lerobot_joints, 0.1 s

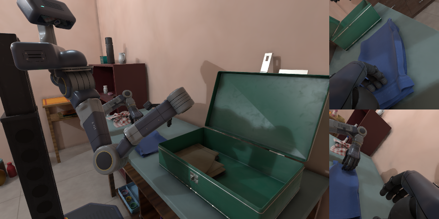R joints 76 42 -33 91 98 -108 -59, 398 -338 193, 22 41 -88, 42 78 47, 41, tips 15 19 124, 21 75 126, 4 75 125, -13 75 122, -28 77 110. L joints -23 22 25 91 36 -108 -79, 426 55 18, 0 -10 -99, 0 99 -10, 51, tips 15 -14 124, 21 -80 125, 4 -80 125, -13 -80 122, -28 -82 109. Torso joints 531. Base. Camera -28 -923 450, 55 79 -28, 81 -58 -3
{"right_j1.pos": 75.5, "right_j2.pos": 41.7, "right_j3.pos": -32.9, "right_j4.pos": 91.3, "right_j5.pos": 98.1, "right_j6.pos": -108.4, "right_j7.pos": -59.1, "right_grip.pos": 43, "right_thumb_x.pos": 14.7, "right_thumb_y.pos": 19.1, "right_thumb_z.pos": 124.3, "right_index_x.pos": 21.3, "right_index_y.pos": 74.9, "right_index_z.pos": 125.7, "right_middle_x.pos": 3.8, "right_middle_y.pos": 75.1, "right_middle_z.pos": 125.3, "right_ring_x.pos": -12.7, "right_ring_y.pos": 75.3, "right_ring_z.pos": 121.9, "right_little_x.pos": -27.7, "right_little_y.pos": 77.2, "right_little_z.pos": 109.6, "left_j1.pos": -22.5, "left_j2.pos": 22.4, "left_j3.pos": 25.3, "left_j4.pos": 90.8, "left_j5.pos": 35.7, "left_j6.pos": -108.3, "left_j7.pos": -78.9, "left_grip.pos": 53, "left_thumb_x.pos": 15.0, "left_thumb_y.pos": -13.6, "left_thumb_z.pos": 124.4, "left_index_x.pos": 20.9, "left_index_y.pos": -79.8, "left_index_z.pos": 125.2, "left_middle_x.pos": 4.1, "left_middle_y.pos": -80.1, "left_middle_z.pos": 125.1, "left_ring_x.pos": -12.7, "left_ring_y.pos": -79.8, "left_ring_z.pos": 121.7, "left_little_x.pos": -27.9, "left_little_y.pos": -81.5, "left_little_z.pos": 109.2, "t1.pos": 531.2, "forward.pos": 0.0, "left.pos": 0.0, "turn_left.pos": 0.0}

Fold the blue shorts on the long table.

{"right_j1.pos": 75.5, "right_j2.pos": 41.8, "right_j3.pos": -32.9, "right_j4.pos": 91.3, "right_j5.pos": 98.1, "right_j6.pos": -108.4, "right_j7.pos": -59.1, "right_grip.pos": 43, "right_thumb_x.pos": 14.9, "right_thumb_y.pos": 19.2, "right_thumb_z.pos": 124.3, "right_index_x.pos": 21.3, "right_index_y.pos": 74.6, "right_index_z.pos": 125.6, "right_middle_x.pos": 3.8, "right_middle_y.pos": 74.8, "right_middle_z.pos": 125.3, "right_ring_x.pos": -12.7, "right_ring_y.pos": 75.1, "right_ring_z.pos": 121.9, "right_little_x.pos": -27.6, "right_little_y.pos": 77.0, "right_little_z.pos": 109.5, "left_j1.pos": -22.7, "left_j2.pos": 22.4, "left_j3.pos": 25.4, "left_j4.pos": 90.5, "left_j5.pos": 36.3, "left_j6.pos": -108.0, "left_j7.pos": -78.8, "left_grip.pos": 32, "left_thumb_x.pos": 16.0, "left_thumb_y.pos": -31.6, "left_thumb_z.pos": 121.4, "left_index_x.pos": 20.9, "left_index_y.pos": -70.8, "left_index_z.pos": 124.2, "left_middle_x.pos": 4.1, "left_middle_y.pos": -76.1, "left_middle_z.pos": 124.1, "left_ring_x.pos": -12.0, "left_ring_y.pos": -75.2, "left_ring_z.pos": 121.7, "left_little_x.pos": -27.9, "left_little_y.pos": -77.2, "left_little_z.pos": 109.2, "t1.pos": 531.1, "forward.pos": 0.0, "left.pos": -0.2, "turn_left.pos": 0.0}
